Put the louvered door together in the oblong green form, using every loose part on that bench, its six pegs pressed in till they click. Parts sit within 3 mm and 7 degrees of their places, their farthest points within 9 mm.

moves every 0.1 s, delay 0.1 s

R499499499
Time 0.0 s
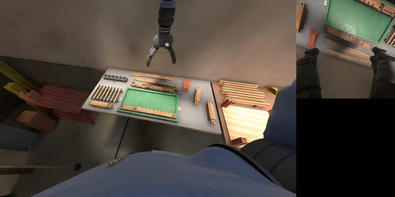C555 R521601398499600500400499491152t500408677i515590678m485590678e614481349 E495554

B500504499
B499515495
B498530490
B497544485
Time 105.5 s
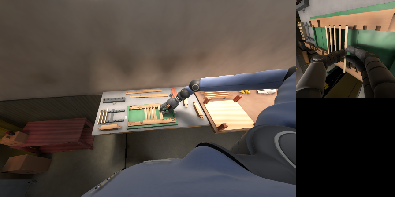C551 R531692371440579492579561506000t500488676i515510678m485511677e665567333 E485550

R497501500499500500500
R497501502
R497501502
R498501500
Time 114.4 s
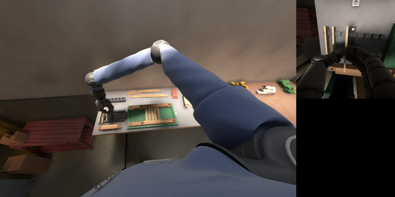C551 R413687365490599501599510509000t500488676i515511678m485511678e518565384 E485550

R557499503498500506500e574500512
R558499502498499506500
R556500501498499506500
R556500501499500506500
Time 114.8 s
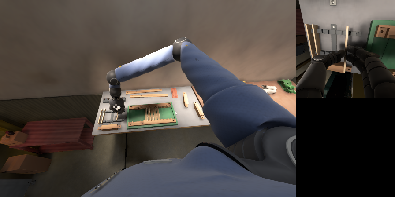C551 R436686366481598499598519509000t500488676i515511678m485511678e547563389 E485550

R556500502499500506500
R556500502499500506500
R556500501498500506500e578504484
R557500501498499506500e581503479
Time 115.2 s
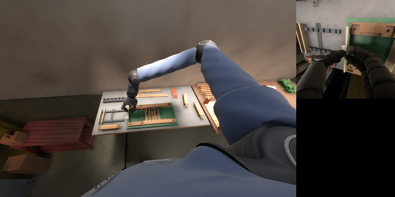C551 R459686367472596498596528509000t500488676i515511678m485511678e579566387 E485550

R556499502499499507500e579501474
R555500502499500507500
R555499502499500507500
R556500501498500506500
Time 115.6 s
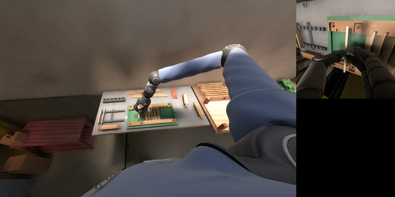C551 R482687368463593496592537509000t500488676i515511678m485511678e611567377 E485550

R556500501498500506500e569497458
R555499502499500506500
R556499503499500506500
R556499502499499507500
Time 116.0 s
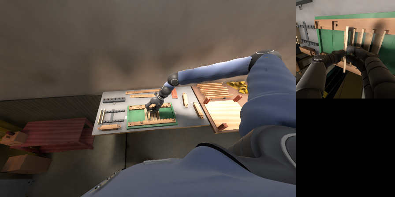C551 R506687370455589495589545508000t500488676i515511678m485511678e639566360 E485550

R556499502499499507500
R554500501499500506500e544494452
R552501501499500506500e537491456
R540505502499500505500e527495466
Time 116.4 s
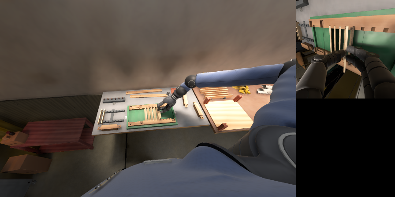C551 R529687371447584494584554508000t500488676i515511678m485511678e661565339 E485550

R525511500499500503500
R510511500
hold
R499500499
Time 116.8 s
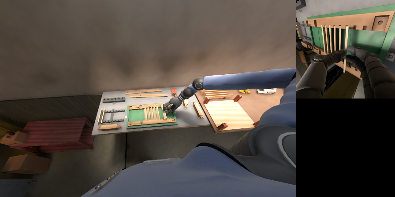C551 R538691372443582493582557507000t500488676i515511678m485511678e668564330 E485550

hold
R500498498
hold
hold
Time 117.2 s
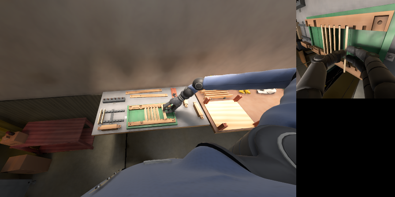C551 R539691372443582493582557507000t500488676i515511678m485511678e668564330 E485550

hold
R499498499
hold
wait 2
R498500499500500503500
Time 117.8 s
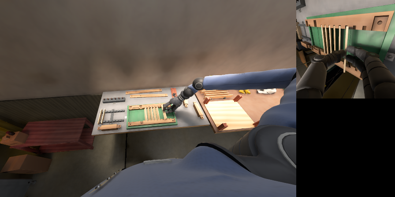C551 R539690372443582493582557507000t500488676i515511678m485511678e668564330 E485550

R498502499499500507500
R498503499499499507500
R497502500
R496502500499500501500
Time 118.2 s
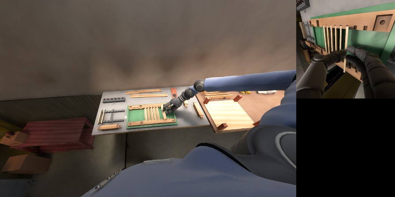C551 R538692372438578491577563507000t500488676i515511678m485511678e669565328 E485550

R497502500
R498501500499501500500
R498500501
R498501501
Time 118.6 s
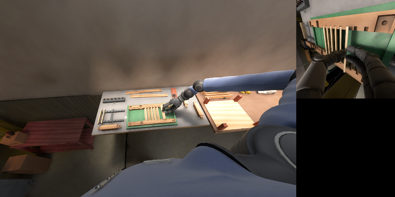C551 R537693372437577491577563506000t500488676i515511678m485511678e668566330 E485550

R498501500
R498501499501500500500
R498501498502500500500
R497501498503500500500
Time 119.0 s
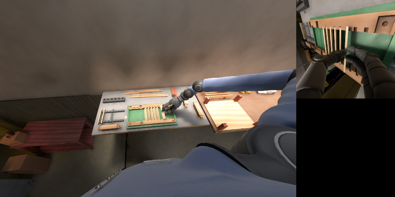C551 R536694373437577491577563506000t500488676i515511678m485511678e667566330 E485550

R497502497
R496503497501501500500
R495503498
R495503498501501500500
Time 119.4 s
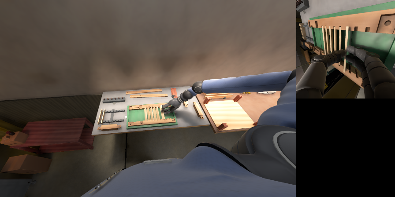C551 R535695372437577493577563507000t500488676i515511678m485511678e667567330 E485550

R495503498
R496503497501501500500
R496503498
R495503498
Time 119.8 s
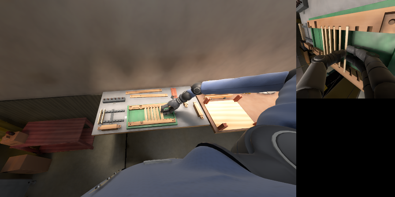C551 R534697372437577495577563507000t500488676i515511678m485511678e666568331 E485550

R495503499501500500500
R495503499
R496503498
hold
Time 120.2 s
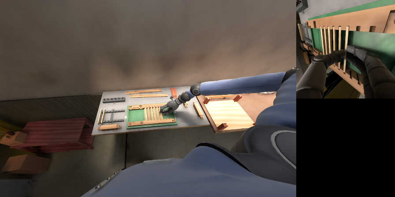C551 R532699372437577495577563507000t500489676i515511678m485511678e665569332 E485550

R499499499
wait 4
R499499498
Rt500516492i500487494m500487494
Rt500505498i500496499m500496499
R500498498t500499500i500501500m500501500
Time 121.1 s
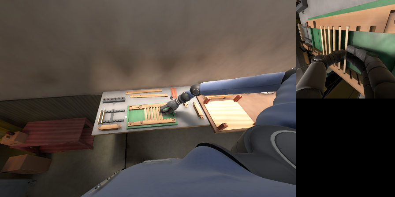C551 R532699372437577495577563507000t500488676i515511678m485511678e665570332 E485550

Rt500498500i500502500m500502500
R500498499t500497500i500503500m500503500
R501496499i500503500m500503500
R504493500t500498500
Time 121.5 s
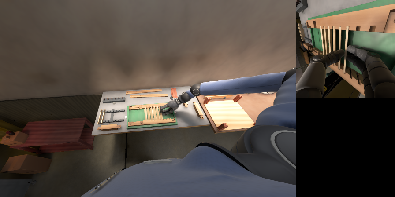C551 R532699372437577495577563507007t500485676i515514678m485514678e666569332 E485550

R508488500t500498500m500502500
R509483500t500498500i500501500
R502476499500500499500
R490474498500500497500
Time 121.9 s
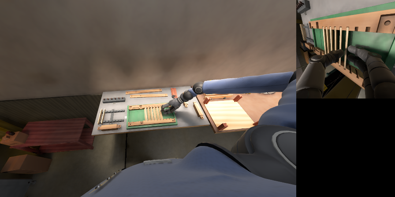C551 R536693372437578496577563507011t500483677i515516678m485516678e668567329 E485550

R470481497500500495500
R452490497501500494500e473503536
R444496497501500493500e462506546
R442498496501500493500e456507548
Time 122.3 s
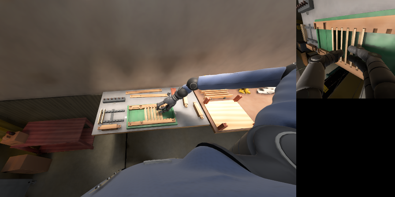C551 R522687372442582496581558507012t500482677i515516678m485516678e663566336 E485550

R444498495501500493500e452507547
R445497494501500493500e448506546
R445497495501500493500e444504545
R444498496501500493500e440502544
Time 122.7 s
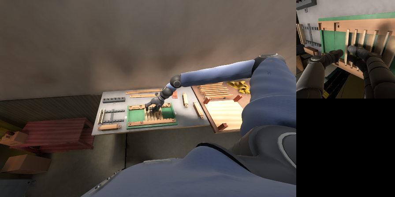C551 R499687370451587497587549508012t500482677i515516678m485516678e643569356 E485550

R443498496501500493500e434501542
R443498496501500493500
R444497495501500493500
R444498495501500493500
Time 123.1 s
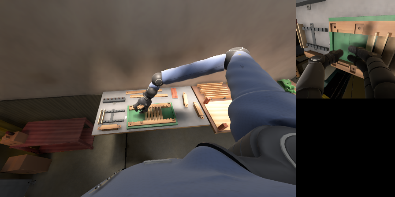C551 R476687368459591497591541508012t500482677i515516678m485516678e616569374 E485550

R445498495501500492500e424495527
R444498496501500492500e422493523
R444497496501500493500e424494517
R444498495501500493500
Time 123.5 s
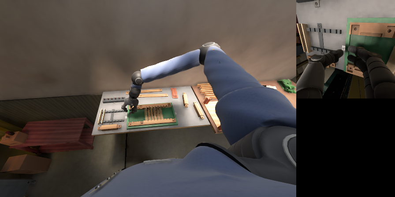C551 R454687367469595498595531509012t500482677i515516678m485516678e584568386 E485550

R445498495501501493500
R444498495501501493500
R444498496501500493500
R444498496501500493500
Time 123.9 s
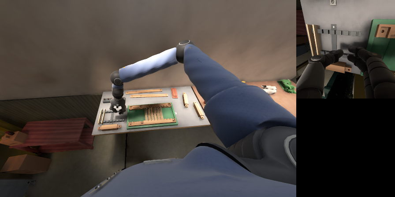C551 R431687366479598498597521508012t500482677i515516678m485516678e552567389 E485550

R444498495502500493500
R445499495502500493500
R447502495501500494500
R453505495501500495500
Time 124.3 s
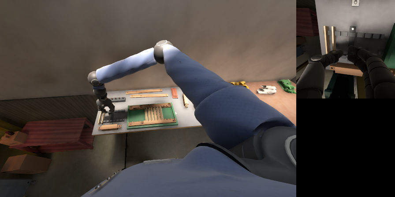C551 R409687365489599499599511509012t500482677i515516678m485516678e522565385 E485550

R470511497501500496500
R485514498
R496510499501500499500
hold
